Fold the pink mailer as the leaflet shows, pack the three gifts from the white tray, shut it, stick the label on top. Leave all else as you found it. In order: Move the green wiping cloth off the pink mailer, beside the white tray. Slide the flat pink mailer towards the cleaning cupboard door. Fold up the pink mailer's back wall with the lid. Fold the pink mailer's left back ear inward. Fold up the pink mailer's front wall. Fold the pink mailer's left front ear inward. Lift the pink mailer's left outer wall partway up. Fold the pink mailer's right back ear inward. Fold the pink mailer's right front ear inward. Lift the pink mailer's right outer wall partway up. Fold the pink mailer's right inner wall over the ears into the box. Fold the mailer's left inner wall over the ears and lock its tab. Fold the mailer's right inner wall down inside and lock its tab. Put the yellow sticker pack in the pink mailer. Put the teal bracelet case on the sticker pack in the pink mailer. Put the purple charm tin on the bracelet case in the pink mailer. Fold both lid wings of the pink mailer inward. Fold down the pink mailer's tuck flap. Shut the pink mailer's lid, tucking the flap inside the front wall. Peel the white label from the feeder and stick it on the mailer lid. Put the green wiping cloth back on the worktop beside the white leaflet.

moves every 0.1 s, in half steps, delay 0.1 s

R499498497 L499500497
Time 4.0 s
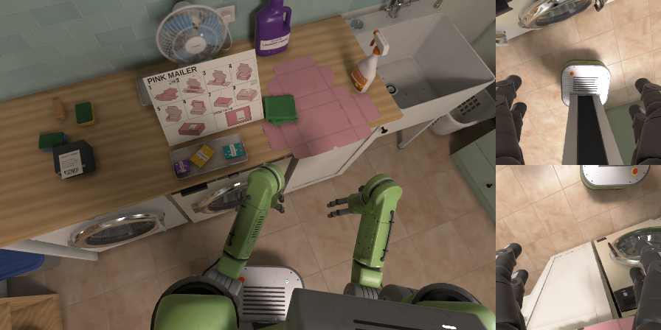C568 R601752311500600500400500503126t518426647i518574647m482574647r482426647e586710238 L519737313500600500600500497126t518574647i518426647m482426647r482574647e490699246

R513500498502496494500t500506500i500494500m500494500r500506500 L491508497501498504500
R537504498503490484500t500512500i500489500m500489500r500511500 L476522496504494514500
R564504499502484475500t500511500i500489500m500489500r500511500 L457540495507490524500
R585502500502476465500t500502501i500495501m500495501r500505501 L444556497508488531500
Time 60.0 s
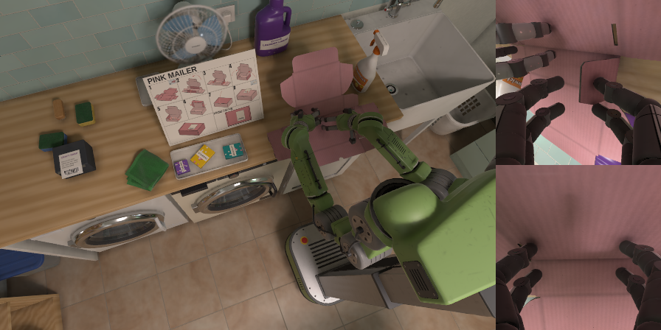C568 R603769415480580556406500467095t518445647i518555647m482555647r482445647e670732328 L572756412534559573409539511033t518524647i518476646m482476647r482526647e580741299

L507486498499498502500t500506500i500494500m500494500r500505499
R503524499t501499500 L485468482r500506499
R503510499 L475462470495502509500t500504500
R501496498t501496500i500510500m500502500r500497500 L477466464491506518500t500502500r500502500
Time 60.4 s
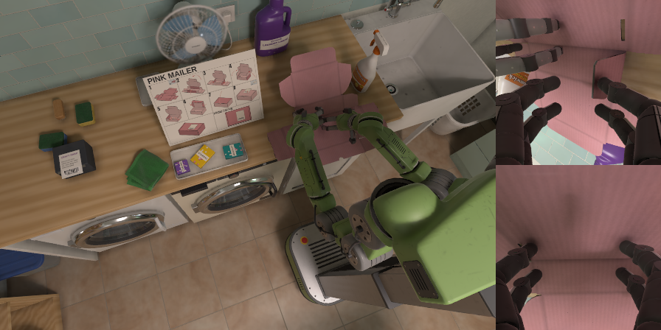C568 R603769415480581556406500467095t518445647i518556647m482555647r482445647e670732328 L572751410532561573408537509043t518530647i518471647m482471647r482530646e581740298

R500484500496500499500t501490499i500515499m500508500r500492500 L490478469487510525500
R500474500492500497500t501489499i500508499m500508500r500492500 L501490473485514531500
R501482503484502492500t500495500i500499500 L507496475482514532500r500499500
R500492506474502489500t499499500 L509500475483514530500t500499500
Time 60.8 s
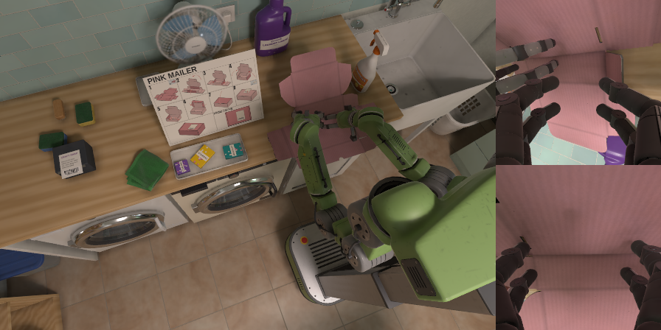C568 R603766415482584552406500467118t519435646i518569646m482562647r482437647e669731329 L570748403524573564403519514045t518531647i518470647m482470647r482531646e580738299

R499498508469502487500 L507500479481516529500
R497500509469502487500t499501500i500498500 L505500480481516529500
R497500509467502484500 L505500479480516527500
R499500508467502484500 L506502477478516526500
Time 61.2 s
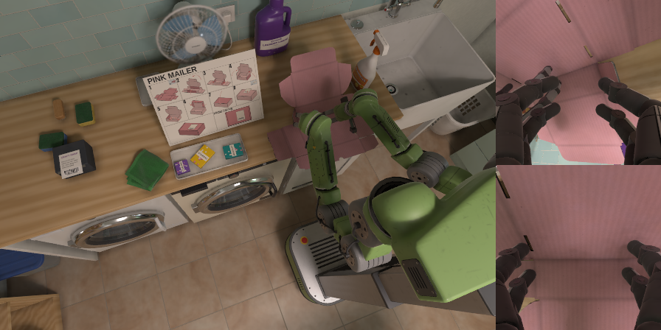C568 R602767416492595531405502468113t518436647i518564646m482563647r482436647e660724340 L570748398513585551403500524045t518530647i518470647m482470647r482531646e581735302

R499500508467502486500 L508500477479518524500
R499502508469502487500 L510498478479520524500
R500506506474502489500 L508500477479520524500
R501514504482502491500 L508502477479520522500
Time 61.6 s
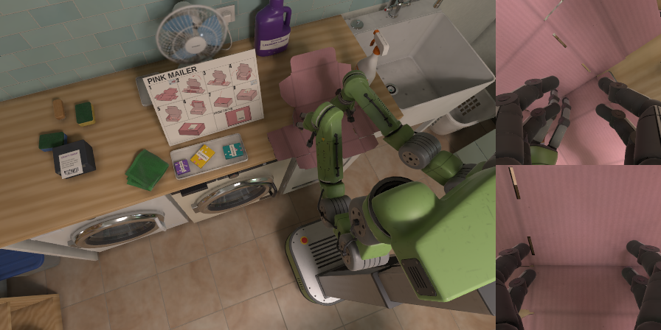C568 R602767418503600508405505469112t518436647i518564646m482563647r482436647e651715353 L571749393502593536409487538045t518530647i518470647m482470647r482531646e582732306

R502520501 L516506474482522521500
R501520498498500499500 L525508471489526519500
R501518496 L534512470501530515500
R501514496 L538518469509534512500
